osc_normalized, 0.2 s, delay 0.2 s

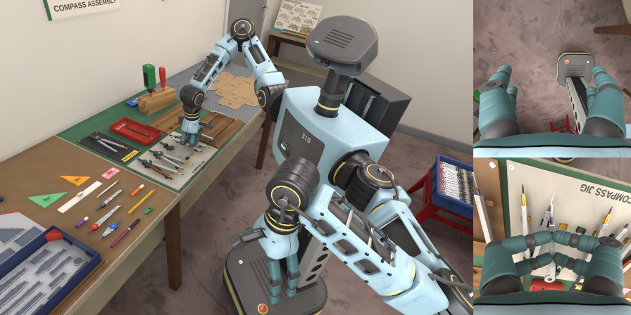R 327 -373 36, -1 -2 -100, 60 80 -2, 0, tips 19 -7 107, 19 8 108, -19 8 108, -19 -8 108. L 369 289 224, 1 0 -100, 0 -100 0, 112, tips 19 66 131, 19 -66 131, -19 -66 131, -19 66 131. Base. Camera 597 520 731, -37 -69 -62, -91 39 11

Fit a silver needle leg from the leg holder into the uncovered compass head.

[0.021, 0.021, -0.015, -0.008, 0.006, -0.056, 1.00, 0.000, 0.000, 0.000, 0.000, 0.000, 0.000, 0.000, 0.000, 0.000, 0.000, 0.000, 0.000, 0.000, 0.000, 0.000, 0.000, 0.000, 0.000, -1.00, 0.000, 0.000, 0.000, 0.000, 0.000, 0.000, 0.000, 0.000, 0.000, 0.000, 0.000, 0.000, 0.000, 0.000, 0.000]
